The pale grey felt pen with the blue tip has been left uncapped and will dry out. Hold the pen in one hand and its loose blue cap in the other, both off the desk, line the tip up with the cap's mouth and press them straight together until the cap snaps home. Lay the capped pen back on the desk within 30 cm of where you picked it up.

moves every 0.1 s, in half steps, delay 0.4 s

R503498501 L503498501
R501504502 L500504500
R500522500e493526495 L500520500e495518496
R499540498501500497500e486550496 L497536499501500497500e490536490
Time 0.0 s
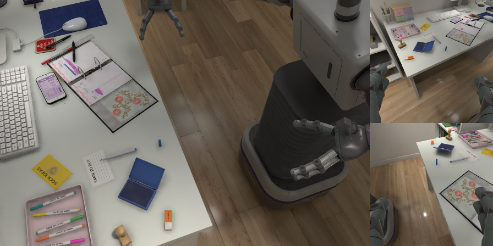C555 R478692481508559420400501491126t500425646i512574647m488574647e548701572 L571668348419556516520502598126t500575645i512426647m488426647e666714323

R499556498e486562496 L495552498e485552490
R497548499e489554501 L497548499e486556496
R503544501e490552503 L504544500e484556495
R505536502e488552502 L505538502e480548488
R504534503e487552500 L504536503e480546484
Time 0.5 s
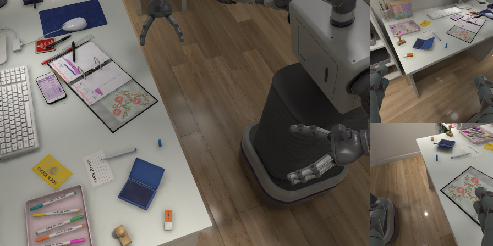C555 R478700481509559420400503491126t500425646i512574647m488574647e547706572 L570675348420557516520501598126t500575645i512426647m488426647e665719323

R503536501e487552500 L503538501e478546485
R503532501e486550503 L503534501e475546484
R505524502e486546503 L505526502e473540480
R506514503499500503500e483542502 L508518502499500503500e475530475
R506498503e488522502 L508502502e482514480
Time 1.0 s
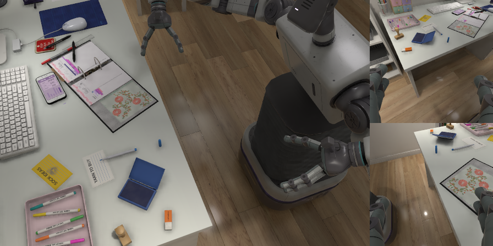C555 R477713481509560420400502491126t500425646i512574647m488574647e545721573 L570688348420557516520501598126t500575645i512426647m488426647e660734321

R505490502 L506494503e491502491
hold
L503500501
hold
hold
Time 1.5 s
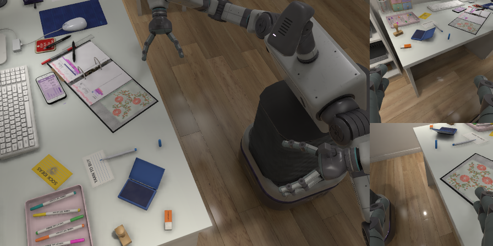C555 R478718481508559420400501491126t500425646i512574647m488574647e542732575 L571693348419556516520502598126t500575645i512426647m488426647e653744316

R501500502 L502500499
L503498501
hold
hold
hold
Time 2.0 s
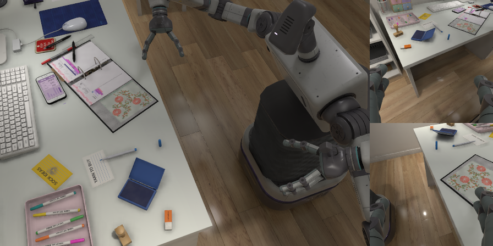C555 R478717481508559420400501491126t500425646i512574647m488574647e542731575 L571693348419557516520502598126t500575645i512426647m488426647e653743316

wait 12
R497498481500494504500t500501500i500499500m500499500 L490500494t500498500i500502500m500502500
R491498459503488510500 L474502487501500502500t500498501i500502501m500502501
R485500447507484512500t500506503i500495502m500495502 L462506475t500494503i500505502m500505502
R484498441508478514500t500504500i500496500m500496500 L455508468500500504500t500496500i500504500m500504500
R485498435510474518500t500509499i500491499m500491499 L447514465500502504500t500491499i500509499m500509499
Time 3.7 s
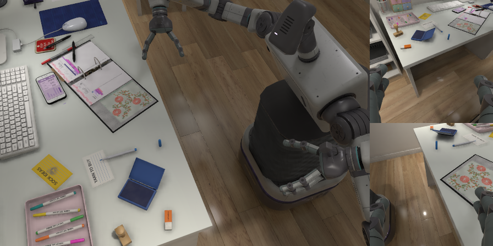C555 R478717481508559420400501491126t500425646i512574647m488574647e543731575 L571693348419557516520502598126t500575645i512426647m488426647e653743316

R485498435511472519500t500502500i500501500m500501500 L441520466500502504500t500499500i500499500m500499500
R486498437510472522500t500505501i500497501m500497501 L437526468500500504500t500495501i500504501m500504501
R486496441509472520500t500500499i500497499m500497499 L437528473501500506500t500500499i500503499m500503499
R485496444511472519500t500506499i500491499m500491499 L436532483501500506500t500493498i500509499m500509499
R487498448511472521500t500508499i500492499m500492499 L436534492501500506500t500492499i500508499m500508499
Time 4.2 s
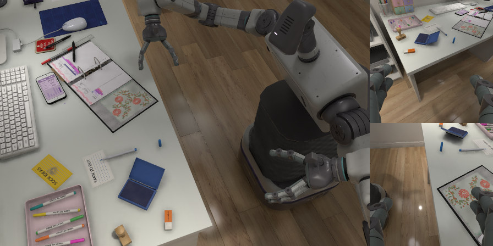C555 R474718467515565426404491473118t500432647i512567647m488567647e528732562 L560695342418555517521502598117t500568647i512433648m488433648e653743316

R488498449510472522500t500509499i500490499m500490499e465470448 L441536505501500506500t500491499i500510499m500510499
R488498449509472520500t500507500i500489500m500489500e468460454 L442538518501502506500t500493500i500511500m500511500
R488496452509472520500t500506500i500490500m500490500e471454455 L443538529502502508500t500494500i500510500m500510500
R488498452509470520500t500506500e473460451 L442532536502502508500t500494500i500506500m500506500
R489498454511472521500t500507500i500495500m500495500e475462445 L444526544502502508500t500493500i500505500m500505500
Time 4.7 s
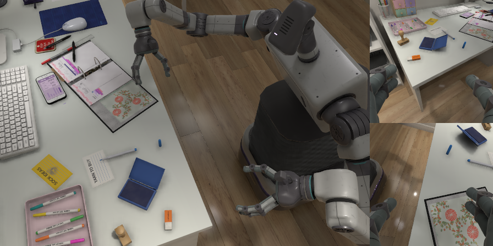C555 R470718452520575437417479449106t500437646i512561647m488561647e514730542 L543703335416552518522501598105t500562646i512440647m488440647e653744316

R489500454511472521500t500507500i500495499m500495499e478458448 L445520550502500508500t500493499i500505498m500505498
R490496453509472520500t500508496i500495497m500495497e482460446 L450512555502500508500t500492496i500505497m500505497
R490496453509472520500t500508493i500493493m500493493e485464444 L454506557502502508500t500492492i500506493m500506493
R489498451509472520500t500508491i500495493m500495493e487468439 L455504563502502508500t500492490i500505493m500505493e440510499
R489498454509472520500t500505493i500494491m500494491e490470440 L456500565504502507500i500506491m500506491e432522505
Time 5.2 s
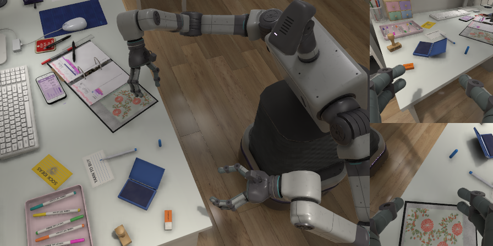C555 R466719437520585452442471424080t500450646i512547647m488547647e507718530 L525715343413546520523501597080t500550646i512453647m488453647e649744315

R490498453511470521500t500509490i500496493m500496493e493460442 L459496568502502508500t500493492i500504493m500504493e429526511
R489498451511470521500t500504493i500494492m500494492e495458441 L463494570502502508500t500496496i500506493m500506493
R490496448510472522500t500507495e500468436 L469494572502502508500t500493495
R488498449509472520500t500505498i500496497m500496497e504478432 L471494573502502508500t500495497i500504497m500504497
R488496445509470520500t500506499i500496499m500496499e507476425 L472496574502502508500t500496499i500504499m500504499
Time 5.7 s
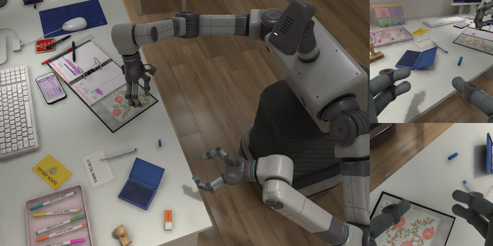C555 R462719424515593465471471409058t500462637i512537638m488537638e503708516 L511717359411539522524500597057t500538636i512463638m488463638e636744313

R488500445509472520500t500504500i500495500m500495500 L472506570501502506500t500502500
R485504440510472522500i500495500m500495500 L464518563501502506500t500502501i500503500m500503500
R482508437510472522500 L457528551503502505500t500499500
R478520435509472520500t500502500i500500499m500500499 L456542536503502505500
R475532434511472519500t500505498i500499499m500499499 L458554523
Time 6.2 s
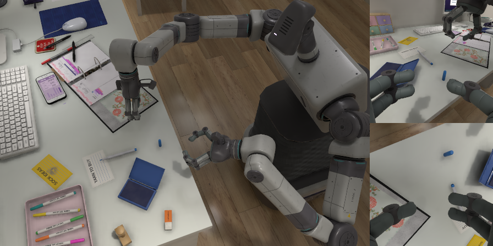C555 R459719411506597477500477403042t500471629i512530630m488530630e503698499 L502717376409533524526500597043t500529629i512470631m488470631e618751319

R472544445506482515500t500499500i500499500m500499500 L466554514
R474548457502492508500t500500499i500497500m500497500 L476546511
R480544477t500498501i500499501m500499501 L484536509
R489530488 L489524504
R495516498 L495510503
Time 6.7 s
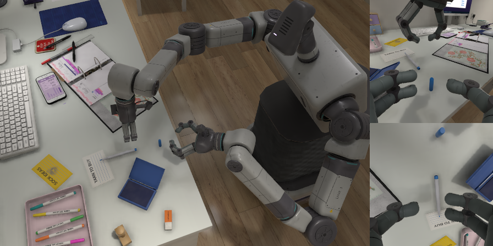C555 R452725392492599487532491406033t500476629i512526630m488526630e509694477 L490727390408528526527500596039t500529629i512473631m488473631e609759328

hold
L502498504
hold
hold
hold
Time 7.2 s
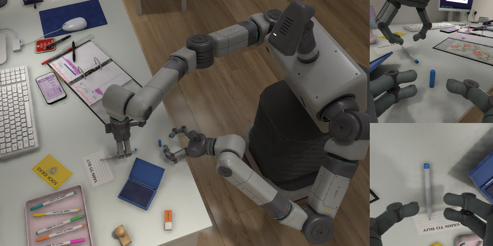C555 R446735384489599488536493407032t500475629i512524631m488524631e515695464 L485736392408528526527500596038t500529629i512473631m488473631e610762331

L501494502
L502492504
R505498504 L502492504
hold
hold
hold
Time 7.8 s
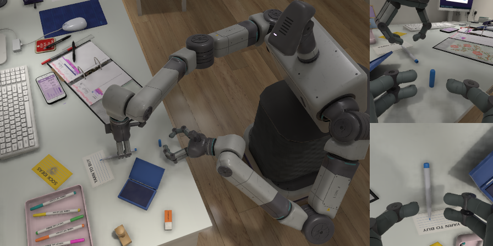C555 R446735384489599488536493407032t500475629i512524631m488524631e515695464 L485736392408528526527500596038t500529629i512473631m488473631e610762331

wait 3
R509514509 L493508504t500496500i500504500m500504500
R510530510t500502499i500498499m500498499 L485520506499500503500t500498499i500502499m500502499
R507540510t500502500i500498500m500498500 L478522510t500499500i500502500m500502500
R507534508t500505500i500495500m500495500 L477516508t500497500i500505500m500505500
R507530505e500514500 L477510508
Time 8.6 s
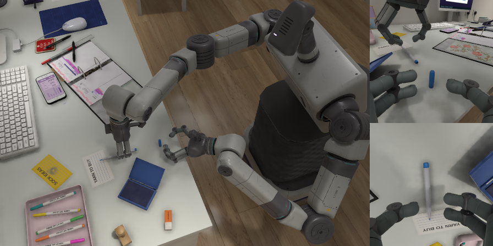C555 R446735384489599488536493407032t500475629i512524631m488524631e516695464 L485736392408528526527500596038t500529629i512473631m488473631e610762331

R504524503i500496500m500496500 L481506506t500496500
R501518502t500502500i500497500m500497500 L486500508t500501500i500501500m500501500
R503514501t500501499i500498499m500498499 L489500506t500499499i500501499m500501499
R504506503t500500501i500499500m500499500 Lt500499500i500500501m500500501
Rt500499500i500499500m500499500 L499500503t500499500i500501500m500501500
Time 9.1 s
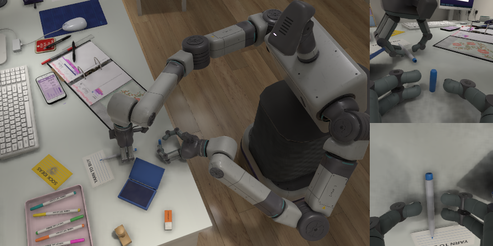C555 R447745385488599488536493407023t500479629i512520630m488520630e512701469 L478741394407527526527500596028t500524629i512479630m488479630e607763333

Rt500502500i500497500m500497499 Lt500497499i500502499m500502499
Rt500505498i500494499m500494498 Lt500495500i500505500m500505500
R503504505t500506498i500494499
Rt500505498i500495499m500495498 Lt500496501i500504501m500504501
Rt500504500i500496500m500496499 Lt500497500i500505500m500505500
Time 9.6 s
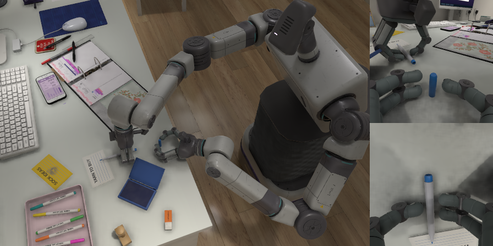C555 R447747385488599488536493407020t500481628i512517629m488517630e512702469 L477742394407527526527500596026t500523629i512480631m488480631e605763335

Rt500503500 L501496502t500497500i500505500m500505500
R503500505t500503500i500497501m500497500 Lt500496500i500505500m500505500
Rt500504499i500496500m500496499 Lt500496500i500505500m500505500
Rm500496499 Lt500496500i500505500m500505500
Rt500505499i500496500m500496499 Lt500500499i500501500m500501500
